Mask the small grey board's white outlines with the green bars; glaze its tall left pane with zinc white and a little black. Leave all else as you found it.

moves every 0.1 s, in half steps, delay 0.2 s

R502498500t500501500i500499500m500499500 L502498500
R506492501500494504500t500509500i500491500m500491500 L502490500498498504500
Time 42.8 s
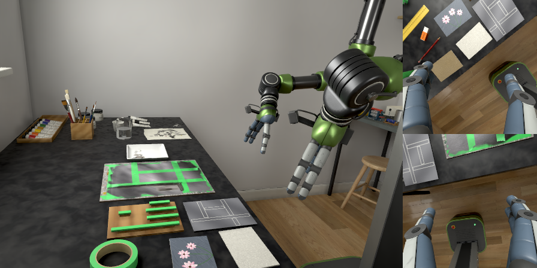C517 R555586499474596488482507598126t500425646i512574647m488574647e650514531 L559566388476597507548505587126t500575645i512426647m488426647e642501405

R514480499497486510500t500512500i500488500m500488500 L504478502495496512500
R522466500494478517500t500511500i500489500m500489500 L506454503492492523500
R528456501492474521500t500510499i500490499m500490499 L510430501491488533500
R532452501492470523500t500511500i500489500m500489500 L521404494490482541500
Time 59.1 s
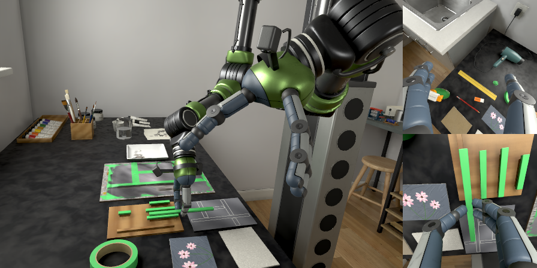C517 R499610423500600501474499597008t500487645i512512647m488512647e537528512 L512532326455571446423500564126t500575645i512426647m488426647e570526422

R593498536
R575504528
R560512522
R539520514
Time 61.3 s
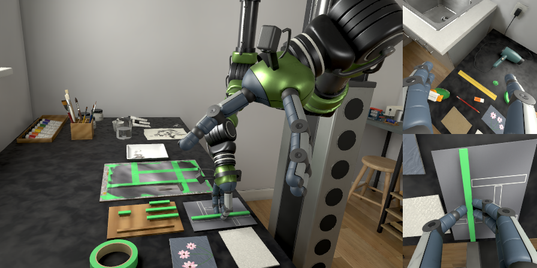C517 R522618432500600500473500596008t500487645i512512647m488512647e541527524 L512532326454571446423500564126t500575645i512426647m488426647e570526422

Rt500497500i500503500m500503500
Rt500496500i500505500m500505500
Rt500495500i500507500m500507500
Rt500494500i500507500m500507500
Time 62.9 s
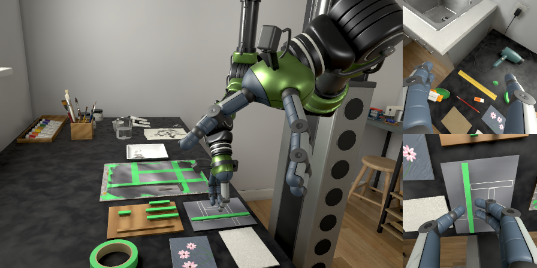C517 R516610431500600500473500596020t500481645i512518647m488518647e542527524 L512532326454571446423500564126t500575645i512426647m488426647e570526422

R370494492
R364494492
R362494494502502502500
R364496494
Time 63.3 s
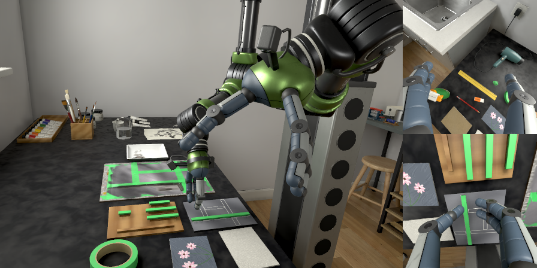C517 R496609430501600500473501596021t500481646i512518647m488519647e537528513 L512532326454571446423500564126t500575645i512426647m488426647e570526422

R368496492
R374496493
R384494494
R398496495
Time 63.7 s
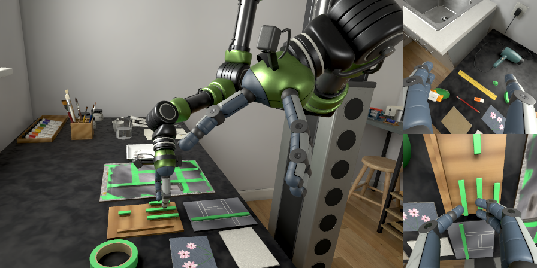C517 R474608428500600500474500597021t500481646i512519647m488519647e526526502 L512532326455571446423500564126t500575645i512426647m488426647e570526422

R410496497
R428504496
R448514499
R468524501
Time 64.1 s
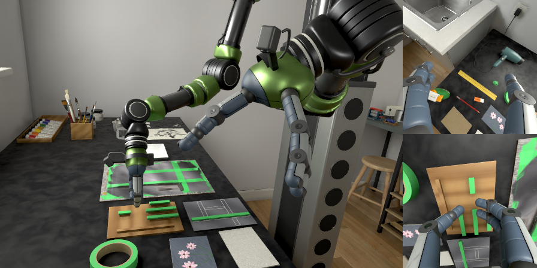C517 R457608427500600500474500597021t500481646i512519647m488519647e514523495 L512532326455571446423500564126t500575645i512426647m488426647e570526422

R484524500
R494520501
hold
R502504502
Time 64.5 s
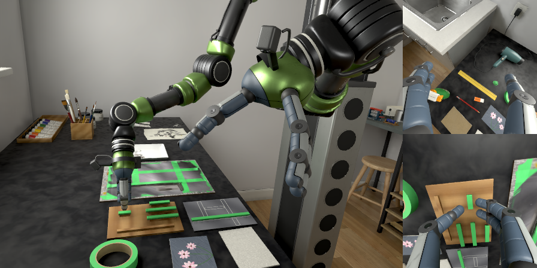C517 R451611427500600500474500597021t500481646i512519647m488519647e509520492 L512532326455571446423500564126t500575645i512426647m488426647e570526422

hold
hold
R502508500498500500500
R502518500
R502526500
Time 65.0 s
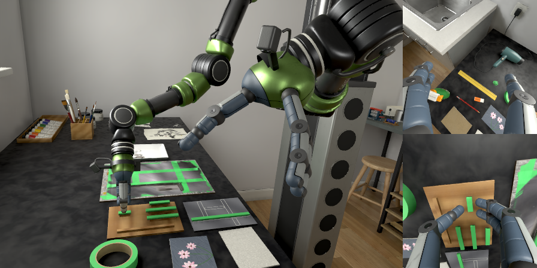C517 R451613427500600500474500597021t500481646i512519647m488519647e509520492 L512532326455571446423500564126t500575645i512426647m488426647e570526422

R502526502
R502520502
hold
hold
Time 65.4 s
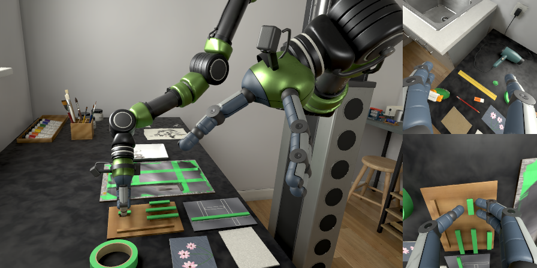C517 R451617427500600500474500597021t500481646i512519647m488519647e507519490 L512532326455571446423500564126t500575645i512426647m488426647e570526422

hold
hold
Rt500506500i500495500m500495500
hold
Rt500506500i500495500m500495500
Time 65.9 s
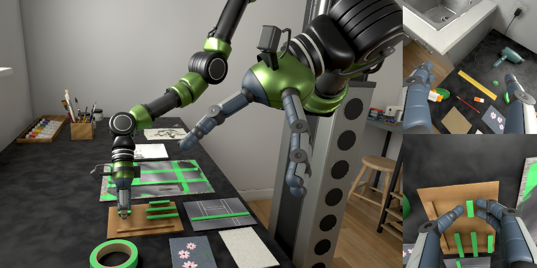C517 R451618427500600500474500597019t500482646i512518647m488518647e506519490 L512532326455571446423500564126t500575645i512426647m488426647e570526422

Rt500506500i500495500m500495500
Rt500506500i500495500m500495500
Rt500502499i500499499m500499499
Rt500505497i500497498m500497498
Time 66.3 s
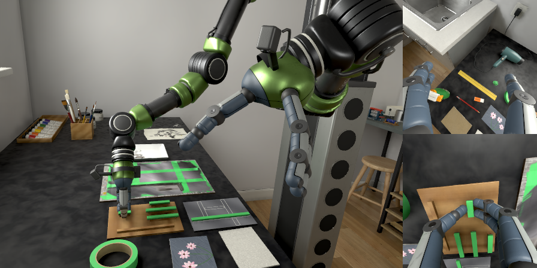C517 R451618427500600500474500597009t500487647i512513647m488513647e506519490 L512532326455571446423500564126t500575645i512426647m488426647e570526422

Rt500506497i500495498m500495498
R500492502
R500478500
R510466501500496500500
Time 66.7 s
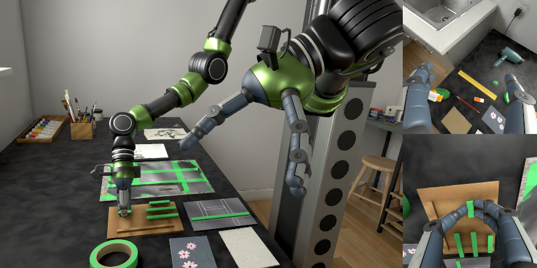C517 R451617427500600500474500597008t500488646i512513647m488513647e506519490 L512532326455571446423500564126t500575645i512426647m488426647e570526422

R526456501500490500500
R550462503500476500500
R576474502500460500500
R600488502500446500500
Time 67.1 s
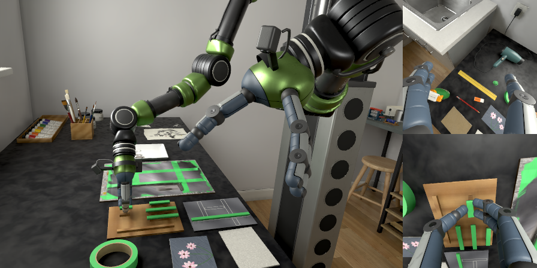C517 R454612427500600500469500595008t500488646i512513647m488513647e511521493 L512532326455571446423500564126t500575645i512426647m488426647e570526422

R618494502500436500500
R629496501500428500500
R633498502500424498500
R633498502500424498500
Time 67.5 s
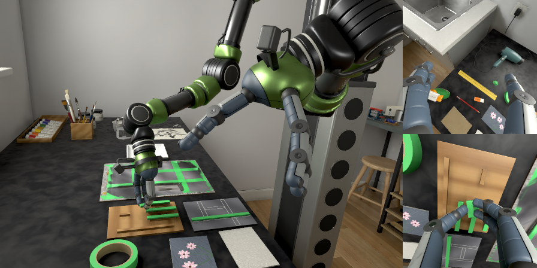C517 R472610427499600500440500580008t500488646i512513647m488513647e520524497 L512532326455571446423500564126t500575645i512426647m488426647e570526422

R635498502500424498500
R635498502500424498500
R635498500500424500500
R635498502500424500500
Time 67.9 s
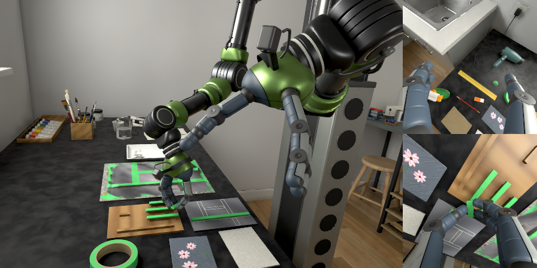C517 R494610427500600500412500547008t500488646i512513647m488513647e528526500 L512532326455571446423500564126t500575645i512426647m488426647e570526422

R633498502500426498500
R626498503500430498500
R614496502500434498500
R600500502500444498500
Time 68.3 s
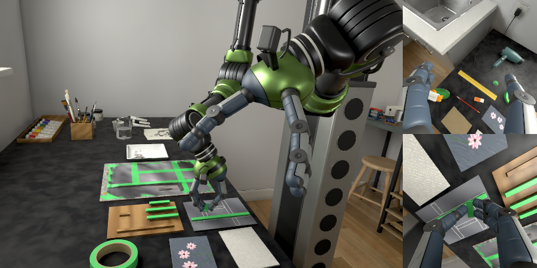C517 R516610427499600500400499506008t500488646i512513647m488513647e532527502 L512532326455571446423500564126t500575645i512426647m488426647e570526422

R584506503500454498500
R562514502500468500500
R538522502500480500500
R518522502
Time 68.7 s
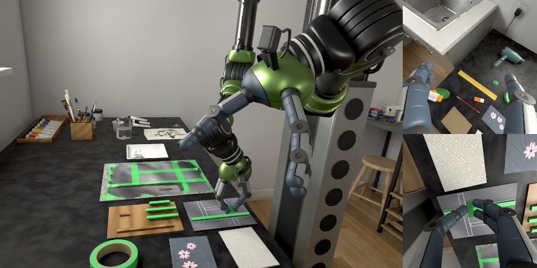C517 R530610427500600500403500477008t500488646i512513647m488513647e535527502 L512532326455571446423500564126t500575645i512426647m488426647e570526422

hold
hold
hold
hold
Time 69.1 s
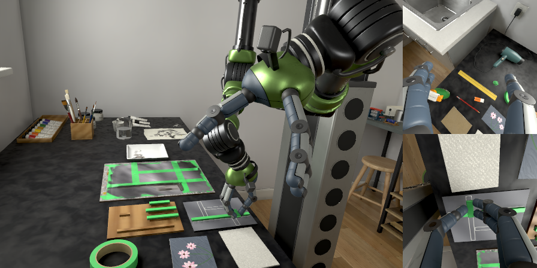C517 R532613427500600500404500473008t500488646i512513647m488513647e535527501 L512532326455571446423500564126t500575645i512426647m488426647e570526422

R502506502500502500500
R504514502
R506520503
R504522502
R504520502
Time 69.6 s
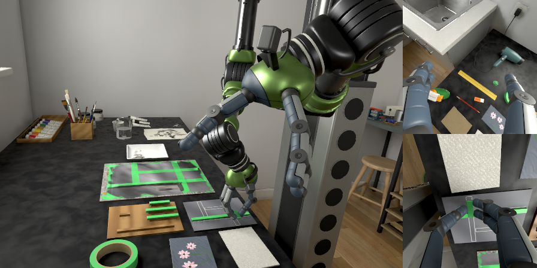C517 R533615427500600500403500474008t500488646i512513647m488513647e534526500 L512532326455571446423500564126t500575645i512426647m488426647e570526422

R502518502
hold
hold
hold
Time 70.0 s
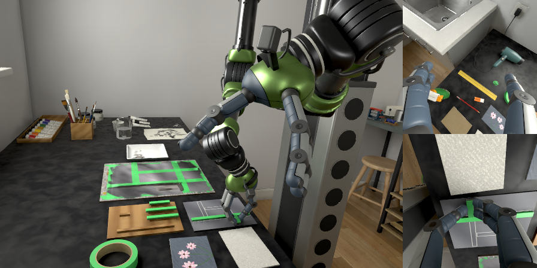C517 R533618427500600500403500474008t500488646i512513647m488513647e534526499 L512532326455571446423500564126t500575645i512426647m488426647e570526422

hold
Rt500503499i500497499m500497499
Rt500501500i500499500m500499500
Rt500498500i500502500m500502500
Rt500497500i500503500m500503500
Rt500496500i500504500m500504500
Rt500493500i500505500m500505500
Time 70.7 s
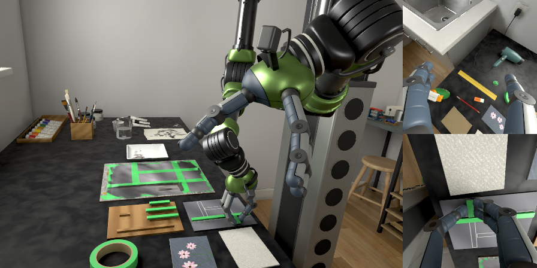C517 R533618427500600500403500474010t500487646i512514647m488514647e534526499 L512532326455571446423500564126t500575645i512426647m488426647e570526422

Rt500493500
Rt500494500
Rt500498500
hold
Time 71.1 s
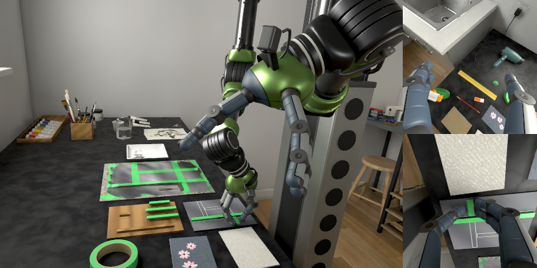C517 R533618427500600500403500474021t500480646i512519647m488519647e534526499 L512532326455571446423500564126t500575645i512426647m488426647e570526422

R500492502t500501500
R500478502
R494460501500504500500t500501500i500499500m500499500
R484448500500512500500
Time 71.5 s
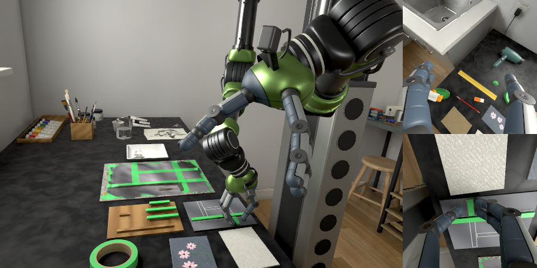C517 R533617427500600500403500474023t500480646i512519647m488520647e534526499 L512532326455571446423500564126t500575645i512426647m488426647e570526422

R462450500500528500500
R438464498500550500500
R418480499500570500500
R408490498500580500500
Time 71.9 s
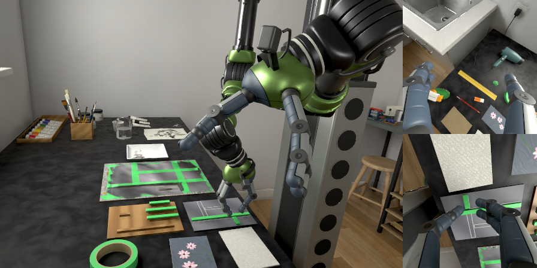C517 R528610427500600500401500487021t500480646i512519647m488519647e534527503 L512532326454571446423500564126t500575645i512426647m488426647e570526422

R404494498500584500500
R402494498500586502500
R402496498500586502500
R404496498500586502500
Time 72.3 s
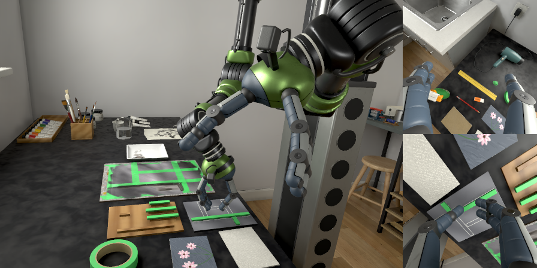C517 R512608426501600501406500533021t500480646i512518647m488519647e533527505 L512532326454571446423500564126t500575645i512426647m488426647e570526422

R404496498500586502500
R404496498500584502500
R406496498500582502500
R410496499498580502500
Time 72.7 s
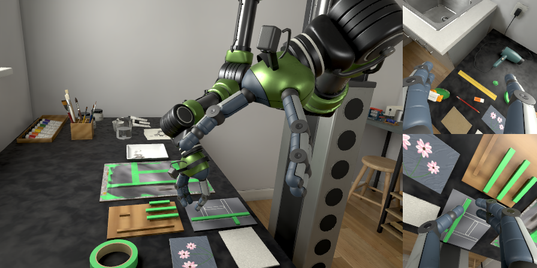C517 R496608426501600501433500574021t500480646i512518647m488519647e532527505 L512532326454571446423500564126t500575645i512426647m488426647e570526422

R422502498498568502500
R440514498500552502500
R462522500500532502500
R480526502
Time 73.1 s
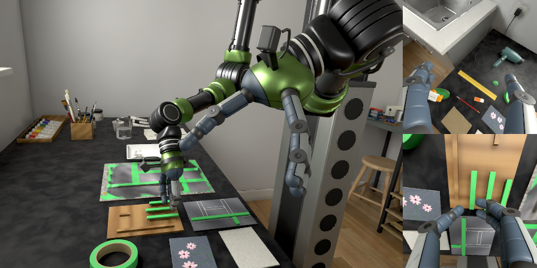C517 R482608425501600500467500594021t500480646i512518647m488519647e530527504 L512532326455571446423500564126t500575645i512426647m488426647e570526422

R492520501
hold
hold
R502502502
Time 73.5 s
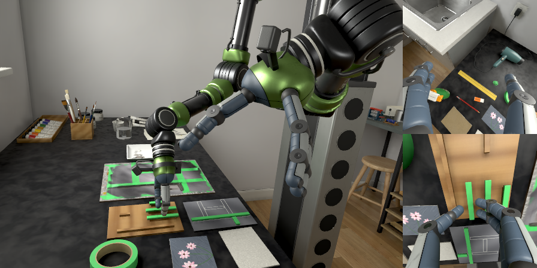C517 R479612425500600500474500597021t500480646i512518647m488519647e528526503 L512532326455571446423500564126t500575645i512426647m488426647e570526422

hold
hold
R504510500
R504520500
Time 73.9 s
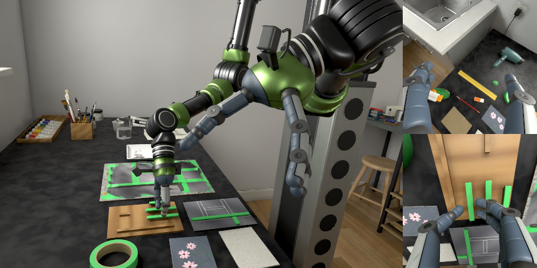C517 R479612425500600500474500596021t500480646i512518647m488519647e528526503 L512532326455571446423500564126t500575645i512426647m488426647e570526422

R504528500
R504528502
R502518502
hold
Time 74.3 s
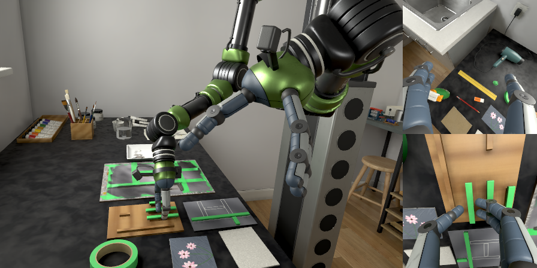C517 R480616425500600500474500596021t500480646i512518647m488519647e527526502 L512532326455571446423500564126t500575645i512426647m488426647e570526422

hold
hold
Rt500505500i500495500m500495500
Ri500494500m500494500
Rt500505500i500494500m500494500
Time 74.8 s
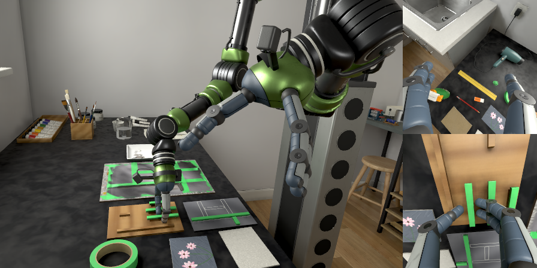C517 R480618425500600500474500596020t500481646i512518647m488518647e527526501 L512532326455571446423500564126t500575645i512426647m488426647e570526422

Rt500505500i500494500m500494500
R502500500t500505500i500494500m500494500
Rt500501500i500496500m500496500
Rt500504498i500497498m500496498
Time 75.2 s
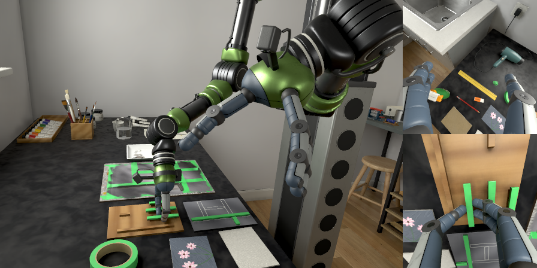C517 R480618425500600500474500596009t500486646i512512648m488512648e527526501 L512532326455571446423500564126t500575645i512426647m488426647e570526422

Rt500506497i500495497m500495497
R500498502
R500486502
R504472502
R517460508500490500500
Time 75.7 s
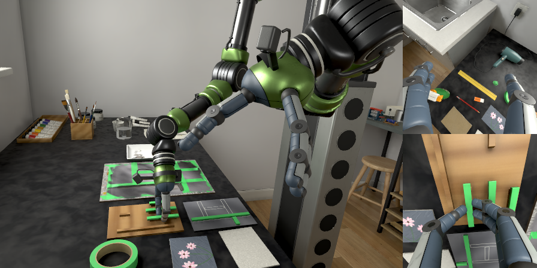C517 R480617425500600500474500596008t500486645i512511647m488511647e527526501 L512532326455571446423500564126t500575645i512426647m488426647e570526422

R533456515500478500500
R552466526500458500500
R565480533500440500500
R575490536500428500500
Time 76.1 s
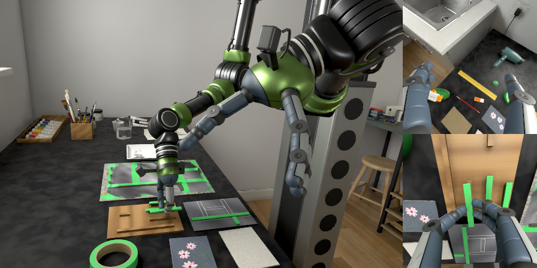C517 R484611427500600500464500593008t500486645i512511647m488511647e530527505 L512532326455571446423500564126t500575645i512426647m488426647e570526422

R579496536500424500500
R580498539500422498500
R580498539500422498500
R580498539500422498500
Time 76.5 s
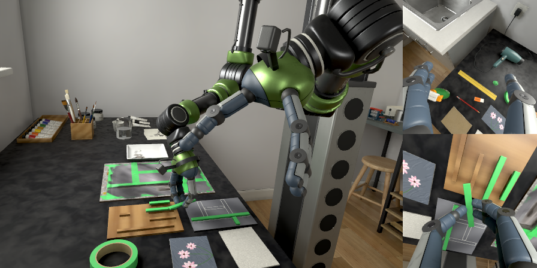C517 R496610432499600500429499570008t500486645i512511647m488511647e535527510 L512532326455571446423500564126t500575645i512426647m488426647e570526422

R580498539500424498500
R580498541500424498500
R578496538500424500500
R580498539502422500500
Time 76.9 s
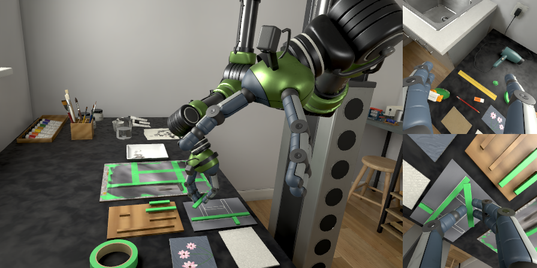C517 R509610438500600500406500533008t500486645i512511647m488511647e538528514 L512532326455571446423500564126t500575645i512426647m488426647e570526422

R578498538502424500500
R573504536502430498500
R563510533500442498500
R544518521500462498500
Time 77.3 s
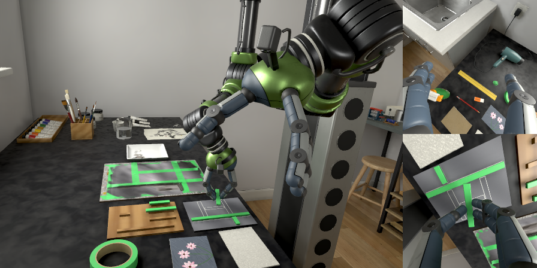C517 R522610445499600500400499491008t500486645i512511647m488511647e540527518 L512532326455571446423500564126t500575645i512426647m488426647e570526422

R525522513
R512518505
R504510502500498500500
hold
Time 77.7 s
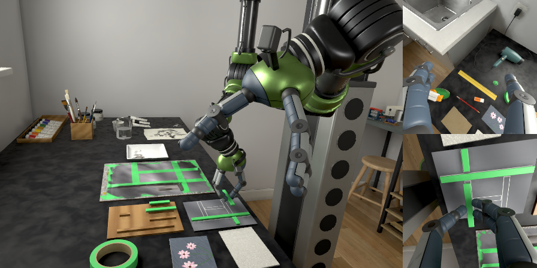C517 R528613447500600500403500474008t500486645i512511647m488511647e540527518 L512532326455571446423500564126t500575645i512426647m488426647e570526422

hold
hold
R500508500
R498514500
R496520500500498500500
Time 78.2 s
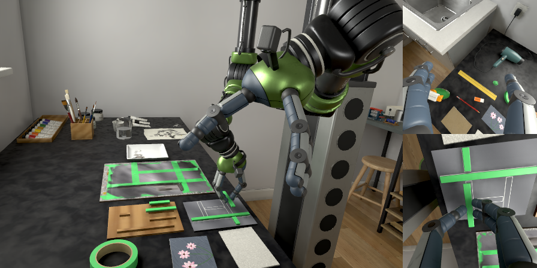C517 R528613447500600500403500474008t500486645i512511647m488511647e539527518 L512532326454571446423500564126t500575645i512426647m488426647e570526422

R496522500
R498522500
R500520502
hold
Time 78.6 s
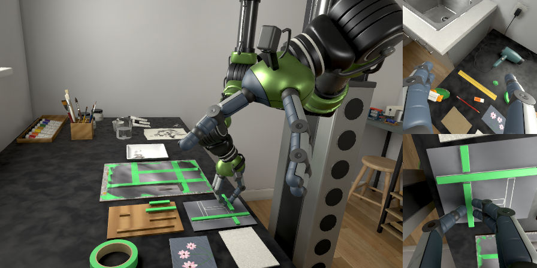C517 R527617447500600500404500473008t500486645i512511647m488511647e539528516 L512532326455571446423500564126t500575645i512426647m488426647e570526422

R502506502
hold
hold
Rt500504499i500497499m500497499
Rt500501500i500499500m500499500
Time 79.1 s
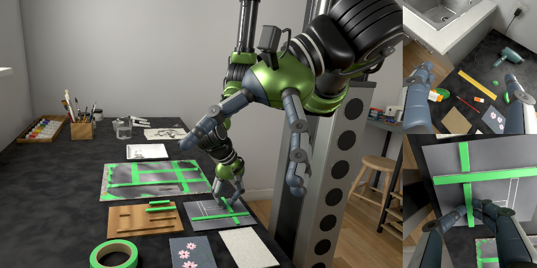C517 R527618447500600500404500473008t500486645i512511647m488512647e538528516 L512532326454571446423500564126t500575645i512426647m488426647e570526422

Rt500499500i500501500m500501500
Rt500498500i500502500m500502500
Rt500496500i500504500m500504500
Rt500495500i500505500m500505500
Rt500494500i500507500m500507500
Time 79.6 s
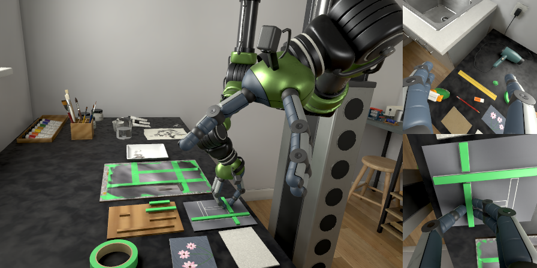C517 R527618447500600500404500473011t500485645i512513647m488513647e538528516 L512532326455571446423500564126t500575645i512426647m488426647e570526422

Rt500494500i500507500m500507500
Rt500495500i500506500
Rt500496500i500502500m500501500
R500498500t500498500
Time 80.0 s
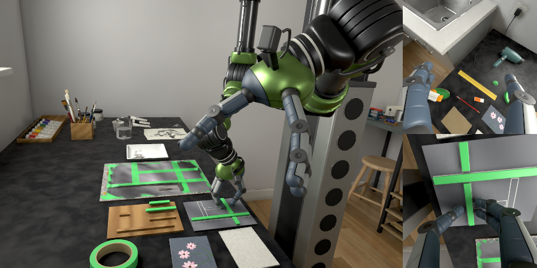C517 R527619447500600500404500473023t500479645i512519646m488519647e538528516 L512532326455571446423500564126t500575645i512426647m488426647e570526422

R500486500t500503499i500497499m500497499
R500472500t500507499i500495499m500496499
R494456499500502500500m500496499
R484450498500508500500t500500501i500500501m500501501
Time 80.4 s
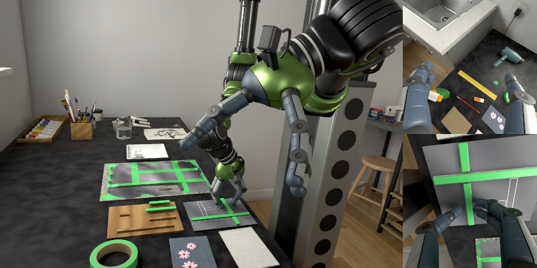C517 R527617447500600500404500473021t500480645i512518646m488518646e539528516 L512532326455571446423500564126t500575645i512426647m488426647e570526422

R465456492500528500500t500498501i500502501m500502501
R443468486500550500500
R429482483500568500500
R422490480500576500500
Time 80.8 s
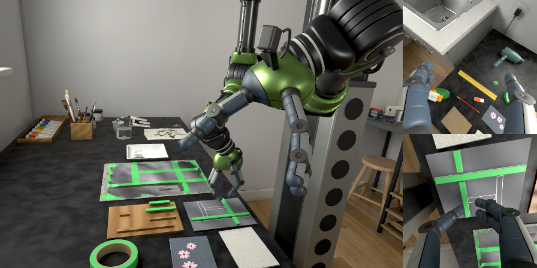C517 R522610446500600500401500485020t500481645i512518647m488518647e539528517 L512532326454571446423500564126t500575645i512426647m488426647e570526422

R420494480500578500500
R418496479500578502500
R417496481500578502500
R418496479500578502500
